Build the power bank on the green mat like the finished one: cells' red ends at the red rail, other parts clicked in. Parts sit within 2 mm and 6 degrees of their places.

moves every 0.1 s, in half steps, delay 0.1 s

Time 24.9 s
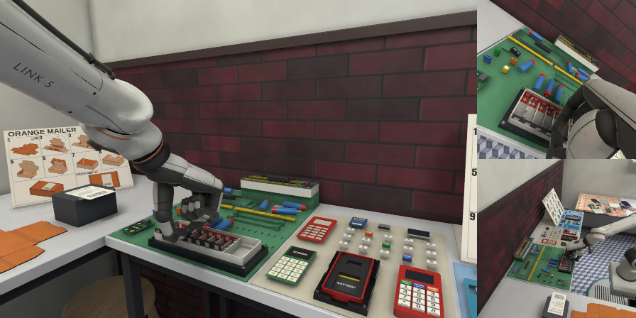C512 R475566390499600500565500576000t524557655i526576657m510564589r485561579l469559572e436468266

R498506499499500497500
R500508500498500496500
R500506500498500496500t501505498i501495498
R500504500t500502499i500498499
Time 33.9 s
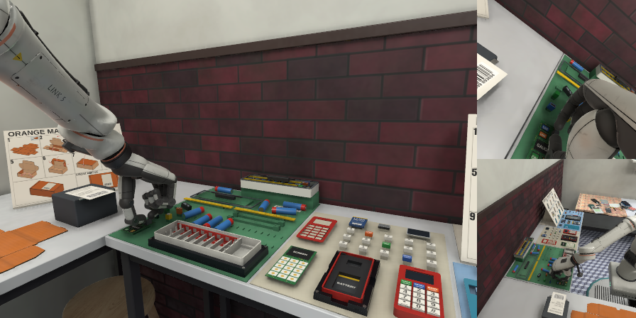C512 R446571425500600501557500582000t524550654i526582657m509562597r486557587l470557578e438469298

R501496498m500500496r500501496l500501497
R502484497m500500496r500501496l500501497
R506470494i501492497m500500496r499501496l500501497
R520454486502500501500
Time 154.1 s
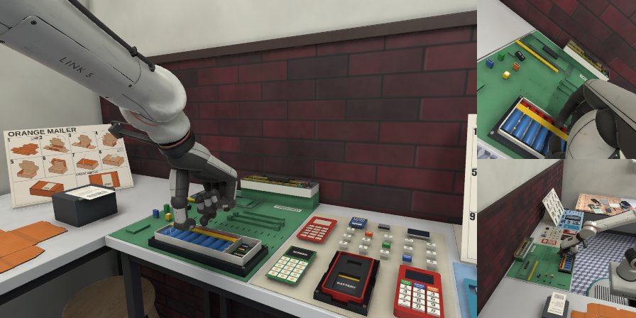C512 R480562396495600494554507584005t524548655i524589660m509562605r486557593l470555584e438467276

R501500498
R502498501i500498499
R501494514501500498500t500500499i500497499
R500490535t501503498i501494498m500500497r500500498l500501498
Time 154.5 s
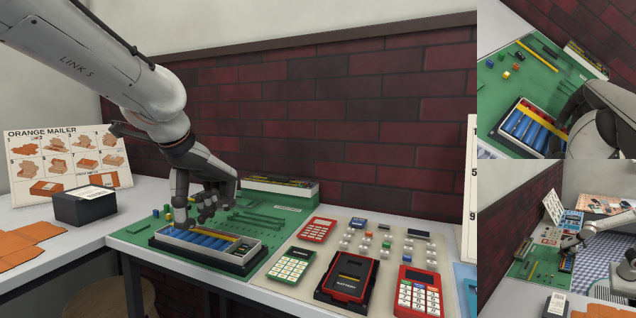C512 R480562397495600494554507584003t524549655i525584657m509562605r486557593l470555584e438467277

R500494568503502499500t500501500i500500499m499500500r500500501l500500501
R500498599504502498500i500502501r500500501l500500501
R498500621505502496500i500502501
R500500634508504495500
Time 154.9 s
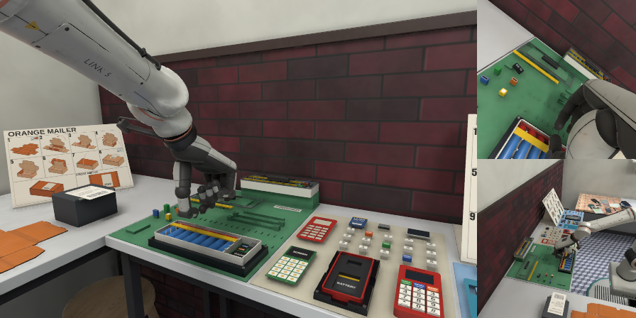C512 R480561411496600495555506583001t525550654i526583656m509561605r486557594l470555585e442468288

R499500640509504496500
R499500635509502496500
R500506627508502495500
R499514612508502495500
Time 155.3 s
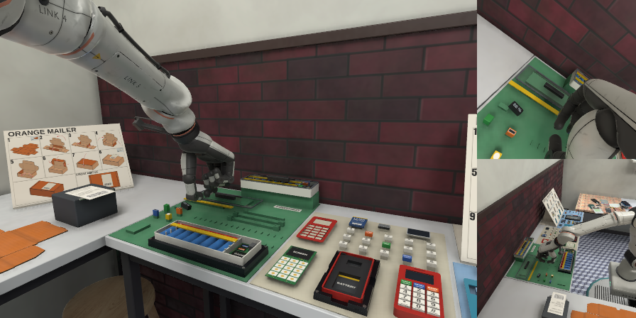C512 R480561444499600499557502582001t524550655i526583657m508562605r486557594l470555585e447476319

R499524582509502496500
R501528548
R502518520
hold
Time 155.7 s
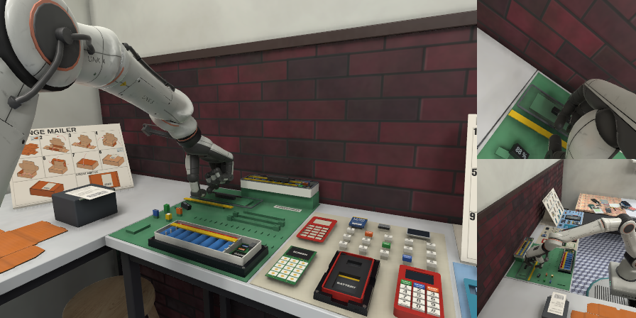C512 R480567460501600501558499581001t524550655i526583657m508562605r486557594l470555585e448483329

R501496498
hold
R501500498
R499508497501502498500
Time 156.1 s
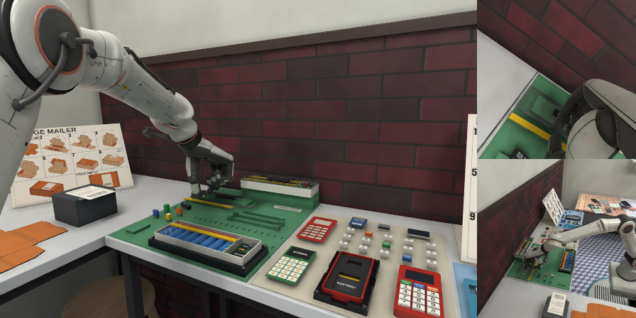C512 R480567460501600502558497581001t524550655i526583657m508562605r486557594l470555585e447483329

R499518497
R499522497
R502520497
R501510498
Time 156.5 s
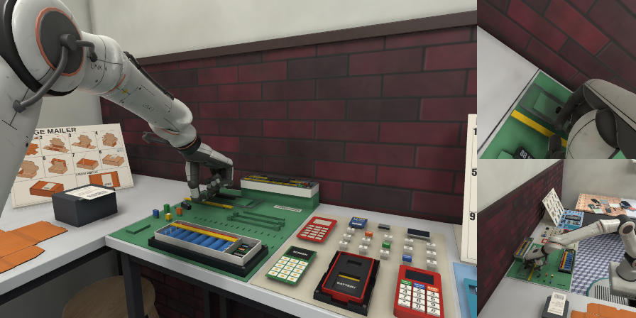C512 R480571460502600503559497581001t524550655i526583657m508562605r486557594l470555585e447483330

R501502498
Ri499501500
Rt500503500i500498500
Rt500505500i500495500
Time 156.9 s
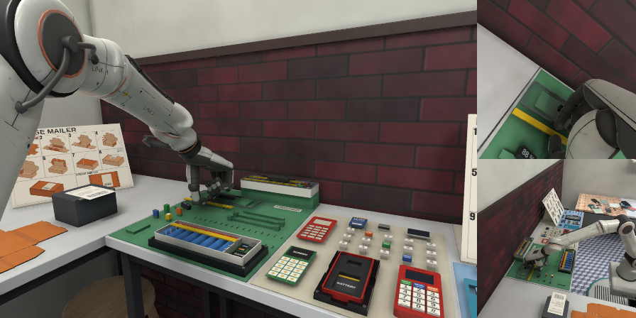C512 R480572460502600503559497581001t524550655i526583656m508562605r486557594l470555585e447483330

Rt500505500
Rt500504500i500495500
Rt500500499i500498499
Rt501502497i501496497m500501497r500500496l501501497
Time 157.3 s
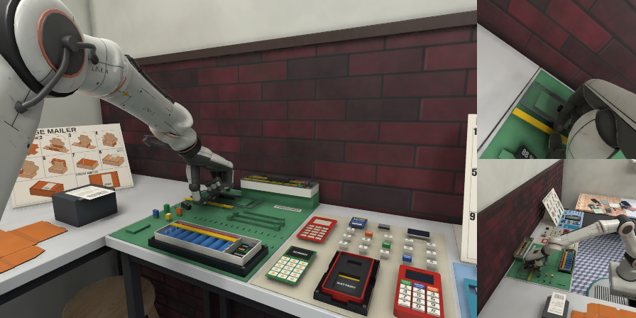C512 R480572460502600503559497581000t524553655i526581658m509561605r486557594l470555585e447483330

Rm500500495l501501496
Rt501504498i501496498r500500496
Rt500505499m500500495r500500496l500501497
Rm500500496r500500496l500501497
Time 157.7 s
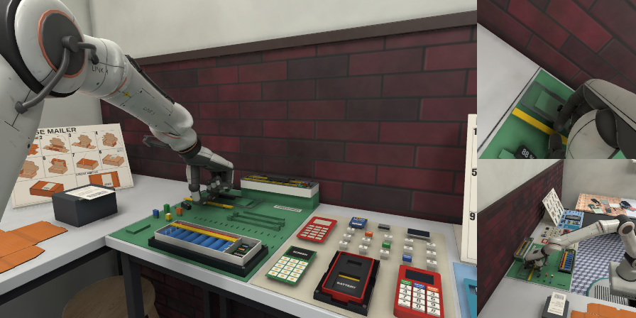C512 R480572460502600503559497581000t525552654i526580656m509561600r486557589l470557581e447483330

Rm500500496r500501496l500501497
R501496498m500500496r500501496l500501497
R500484496
R501470491m500501497r499501497l500501497
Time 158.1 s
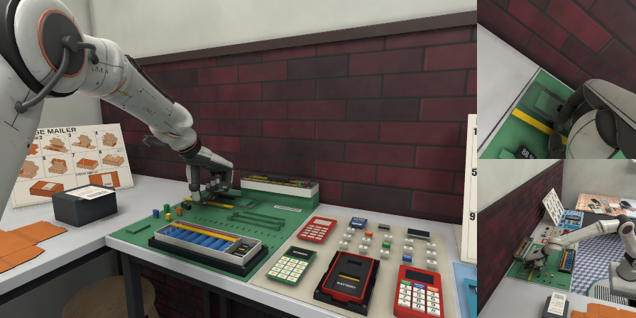C512 R480572460502600503559497581000t524553655i526580657m509562594r486558584l469558576e447483330

R501458472
R501458449r499502498
R499470422503502499500
R499488403
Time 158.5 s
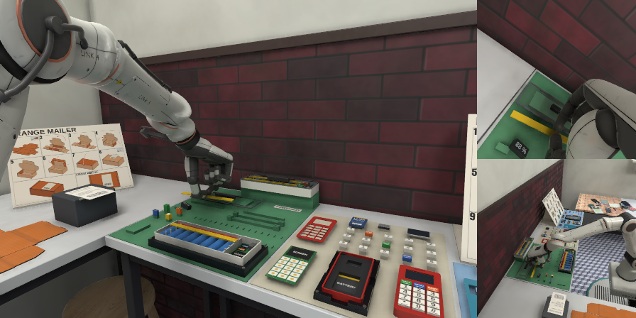C512 R480564453502600504559496581000t524553655i526580657m509563592r486560581l469559574e446477319

R499498394
R499498391500500500500
R499498391
R499498394500500500500
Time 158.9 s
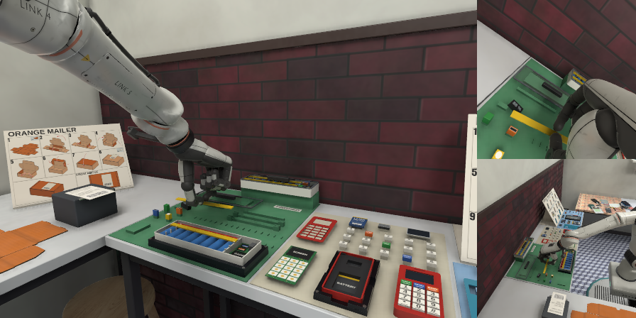C512 R480564430503600506559493580000t524553655i526580657m509563592r485560581l469559574e443469298

R498500393500502500500
R499500391
R499498398
R501498407498500499500
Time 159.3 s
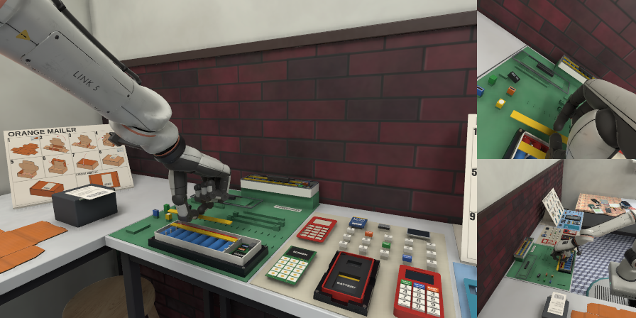C512 R479564407503600508560492580000t524553655i526580657m509563592r485560581l469559574e438467276

R499500429
R498500457
R500500481
hold
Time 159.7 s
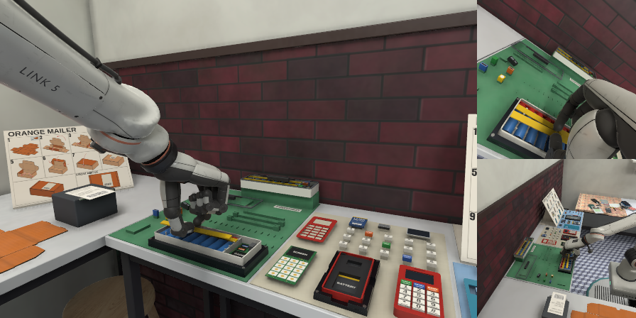C512 R479564394504600508560491580000t524553655i526580657m509563592r485560581l469559574e436468266

hold
hold
hold
hold
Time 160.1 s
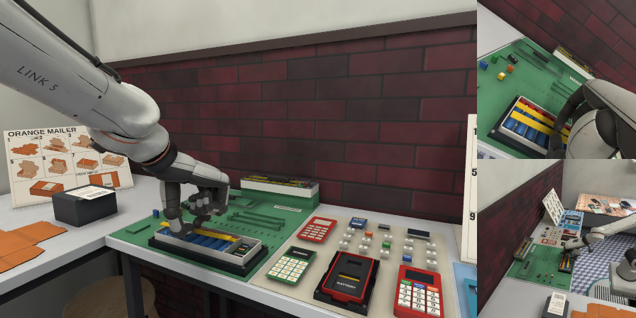C512 R479564394504600507560492580000t524553655i526580657m509563592r485560581l469559574e436468266

R498502499501506503500
R498506499501512503500
R501512498499510502500
R501516498500504500500t501504498i500498499
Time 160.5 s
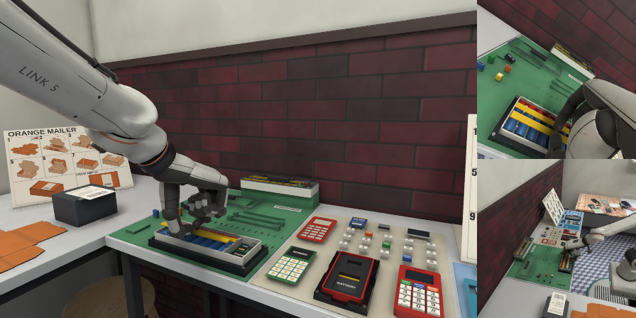C512 R479565394503600507565493576000t524553655i526580657m509563592r485560581l469559574e436468267

R500510500t500501500i500499500
Rt500499500i500501500
Rt500498500
R501500498t500497500i500502500
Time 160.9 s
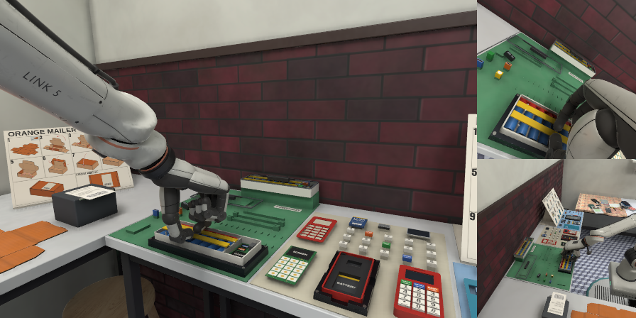C512 R479567394503600507565493576000t524552655i526581657m509563592r485560581l469559574e436468268

Rt500497500i499503500m500499506r500499502l501498503
Ri499503500m500500508r501496505l500499504
Rm500500505r500498509l500500505
Rm500500503l500500505
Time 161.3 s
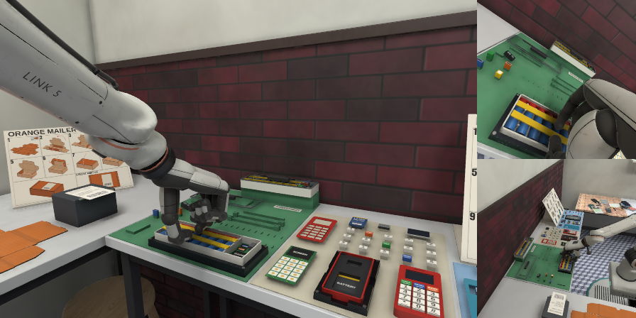C512 R479567394503600507565493576003t524549655i525584657m509562598r486557585l469558577e436468268

R501494498m500500503r500501505l500499503
R499490497m500500503r500500503l500500502
R498488496496496502500m500500503r500500503l501500502
R497490493492492505500m500500503
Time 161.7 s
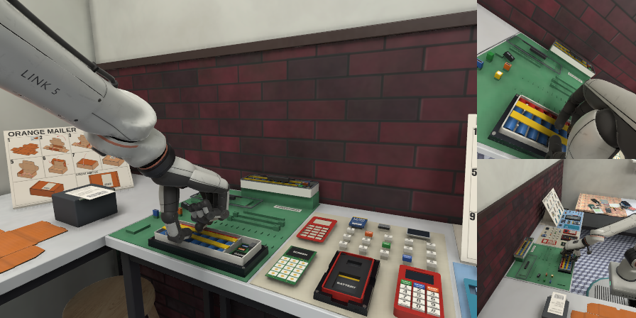C512 R479566394503600506565493576003t524549655i525585657m509562601r486557592l469557582e436468267

R494494487488486509500m500500503l501499501
R490500482484482511500m500501503
R493504489488486509500l500499501
R497510493492492505500
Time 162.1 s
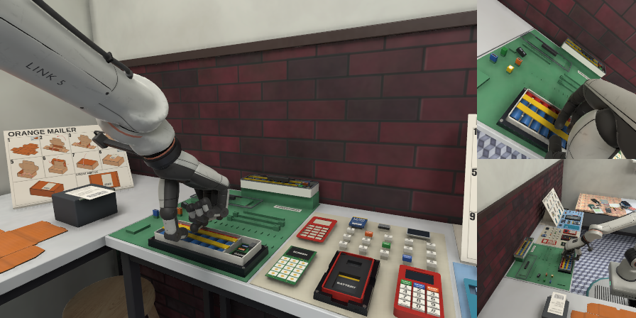C512 R476565390496600496555505583003t524549655i525585657m509562605r486557594l469556583e436468269

R498510496l501499501
R498506496
R497502493
R496504491
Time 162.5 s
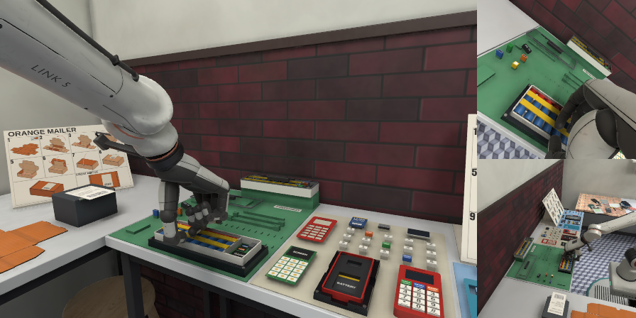C512 R476567390496600495554507584003t524549655i525585656m509562605r486557594l470556584e436468269

R496504491
R495504492
hold
hold
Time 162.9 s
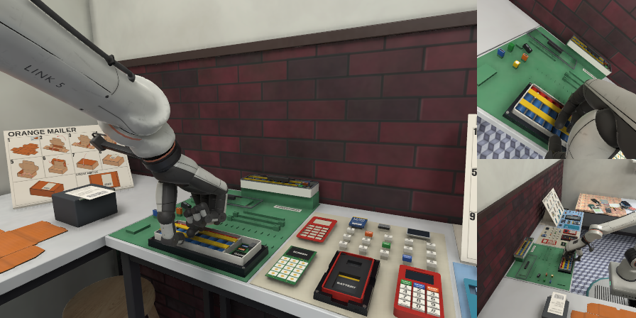C512 R475567389496600495554506584003t524549655i525585656m509562605r486557594l470556584e436468268

hold
R503506499
R503506502
R502512501i500500501
R501520498
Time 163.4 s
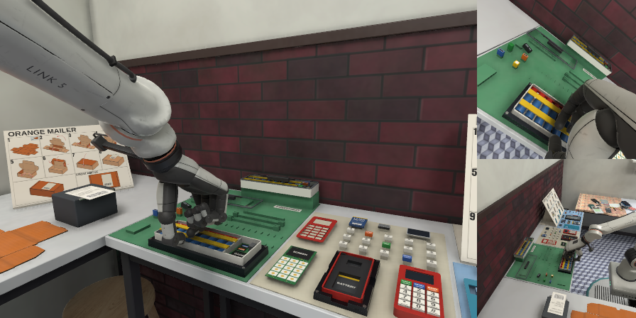C512 R476567389496600495554506584002t524549655i526583655m509562605r486557594l470556584e436468269

R500528496
R499536494i499502503
R498540492i498504505
R496542491i498506507
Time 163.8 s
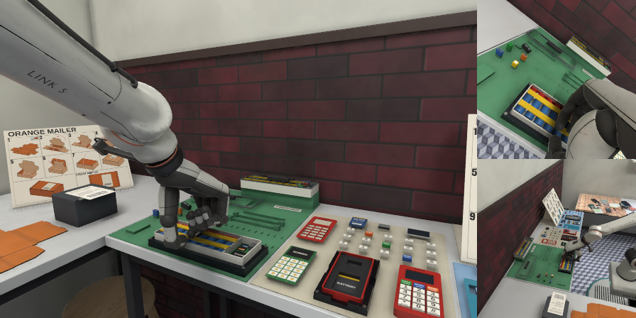C512 R476568390496600498554504584000t524549655i527580652m509562605r486557594l470556584e436468269

Ri498507508
R495536490i497509509
R496516495i497510510
R500494500i497511511
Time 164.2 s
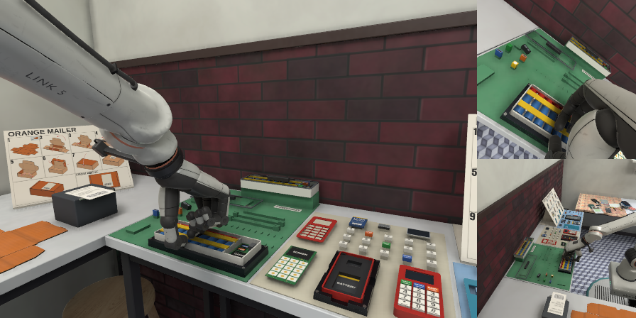C512 R476568390496600498554504584001t524549655i526580654m509562605r486557594l470556584e436468269

R502484504i497512509
R502480504
R501480498
R499480494i500498497
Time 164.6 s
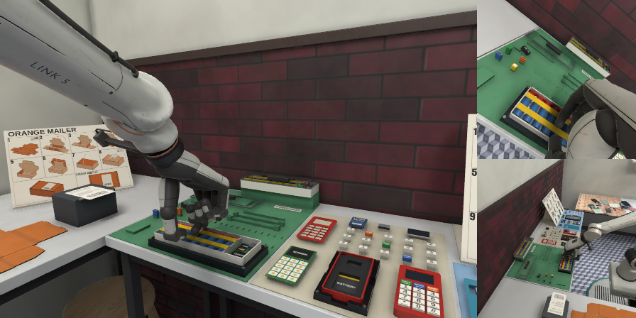C512 R476564390496600495554507584007t524549655i524592663m509562606r486557594l470556584e436468269

R499488494i501494495
Ri501494495
R500498500i501496497
hold
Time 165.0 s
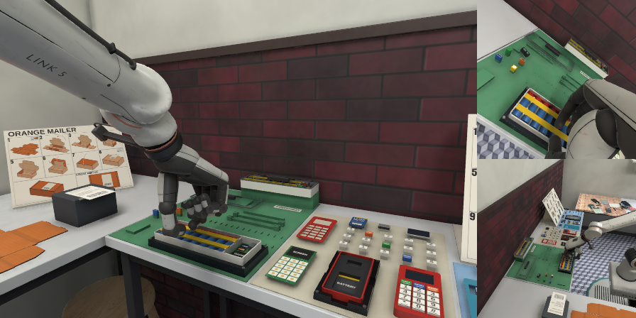C512 R476562390495600495554507584004t524549655i525586657m509562606r486557594l470556584e436468268

hold
hold
R499496513t501499500i500501500
R497490536502502504500
R494492567502506508500t500499500
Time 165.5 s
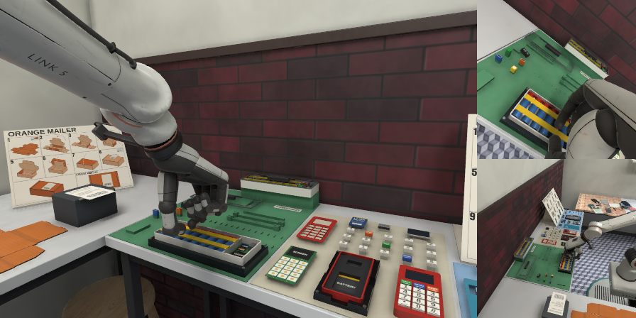C512 R476562392495600495554507584004t525549655i525586657m509562606r486557594l470556584e437468271

R491498595503508511500
R487502616504508512500
R486500630506510513500
R486500634508510514500
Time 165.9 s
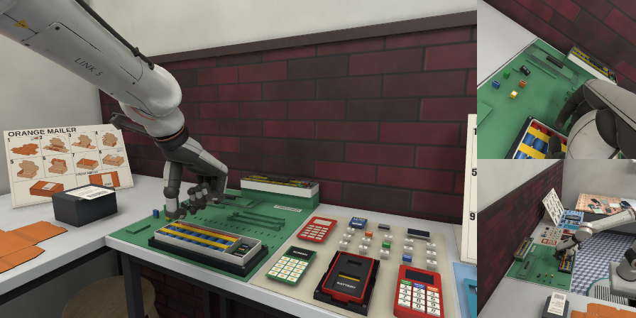C512 R473561414486599497558511580005t524548655i525586657m509562606r486557594l470556584e443468293

R485502632510510513500
R487506624509510512500
R489510606507510511500
R491518576509508508500
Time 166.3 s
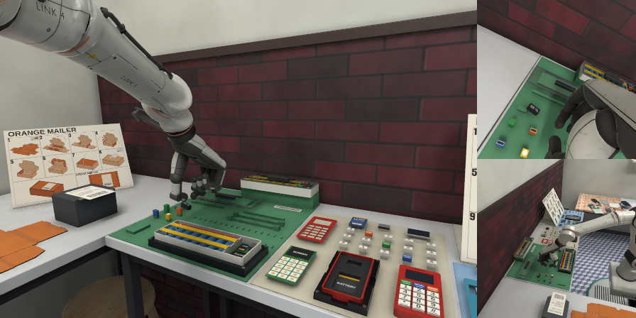C512 R469562442477597501563514576005t524548655i525586657m509562606r486557594l470556584e447476317

R493524545509504505500
R499516521
hold
R502496497503502499500
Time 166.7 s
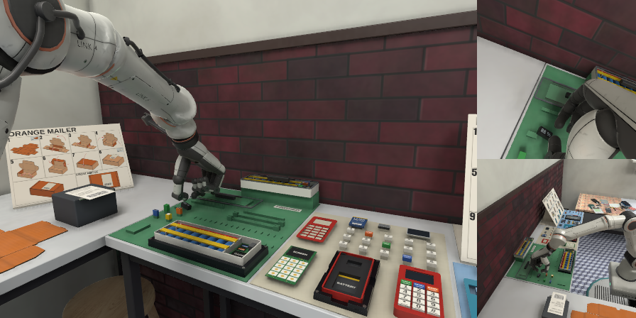C512 R468567452473596504564515575005t524548655i525586657m509562606r486557594l470556584e448478322

hold
hold
R491508506
R484518514
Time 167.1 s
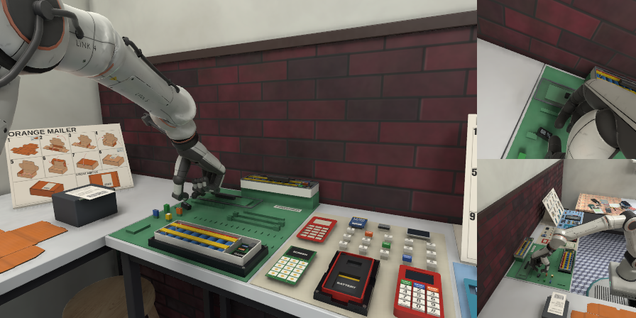C512 R468566452474596505565514575005t524548655i525586657m509562606r486557594l470556584e447478321

R487524510
R493520503
R498512499502500501500
hold
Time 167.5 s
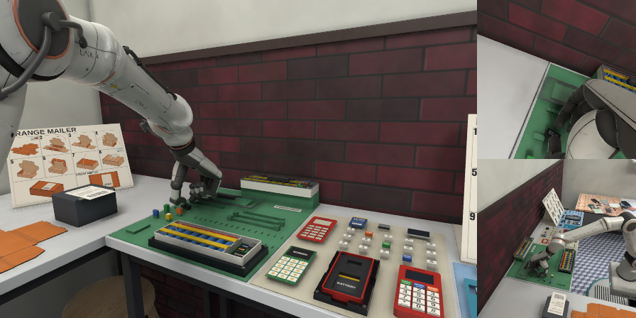C512 R465571454474596505565514575005t524548655i525586657m509562606r486557594l470556584e447480324

hold
R499496497t500503500i500497500
Rt500505500i500495500
Rt500505500i500495500
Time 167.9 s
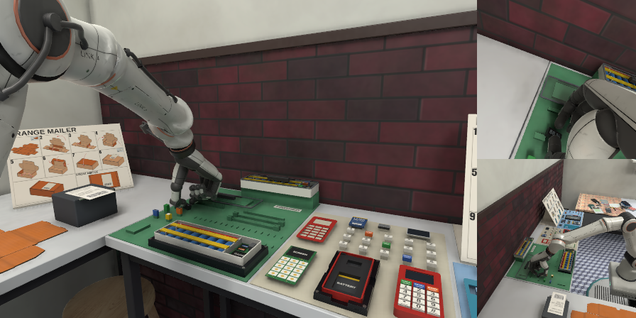C512 R465572454473596505565514575002t524550655i525584657m509562606r486557594l470556584e447480324

Rt500504500i501495500
Rt500499499i500499499
Rt500501498i500497498m500500499r500500499l500500499
Rt501504497i501495497m500499495r500500496l500500497
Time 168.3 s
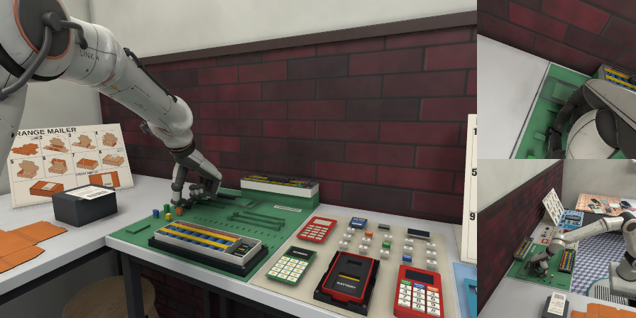C512 R465571454473596505565514575000t524552655i526582657m509562605r486557594l470556584e447480324

Rt501506497i501495497l501501496
Rm500500495r500500496l501501496
Ri501494497m500500495r500500496l501501496
Rm500500496r500500496l501501497
